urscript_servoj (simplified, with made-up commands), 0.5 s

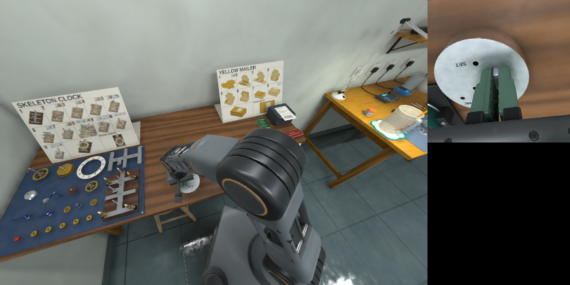R joints -68 25 113 0 42 34, 214 389 41, 0 0 -100, -56 83 0, 5. Torso joints 472. Base. Head 17 52. Camera 12 189 643, 59 18 -79, 29 -96 0
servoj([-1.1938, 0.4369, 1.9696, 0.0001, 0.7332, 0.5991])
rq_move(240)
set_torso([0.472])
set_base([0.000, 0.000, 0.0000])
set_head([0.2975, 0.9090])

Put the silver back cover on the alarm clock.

servoj([-1.1712, 0.3640, 1.9560, 0.0005, 0.8196, 0.5762])
rq_move(254)
set_base([0.000, 0.000, 0.0002])
